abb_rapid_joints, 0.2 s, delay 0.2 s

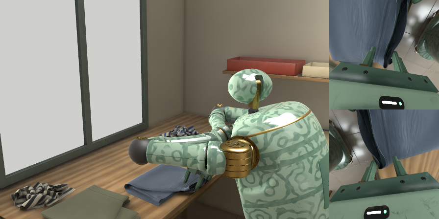R joints 109 19 -96 140 107 -122 72, 408 -55 28, 35 0 -94, 94 1 35, 47. L joints 112 21 -97 142 106 -118 71, 407 66 32, 34 0 -94, -94 -1 -34, 46. Torso joints 104. Base. Camera -233 1222 685, 54 -81 -25, -83 -55 -1
T_ROB_R: MoveAbsJ [108.9,19.0,-95.9,140.2,106.8,-122.3,71.9], vmax, fine, tool0;
T_ROB_R: g_MoveTo 46.5;
T_ROB_L: MoveAbsJ [112.0,21.2,-97.4,141.8,106.2,-117.9,70.8], vmax, fine, tool0;
T_ROB_L: g_MoveTo 46.2;
Set_torso [104.1];
Set_base [0.0,0.0,0.0];

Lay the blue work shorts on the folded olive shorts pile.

T_ROB_R: MoveAbsJ [108.6,19.5,-93.6,139.2,112.3,-118.9,69.2], vmax, fine, tool0;
T_ROB_L: MoveAbsJ [111.4,22.0,-95.0,140.8,111.6,-114.5,67.2], vmax, fine, tool0;
Set_base [-0.1,0.0,0.0];
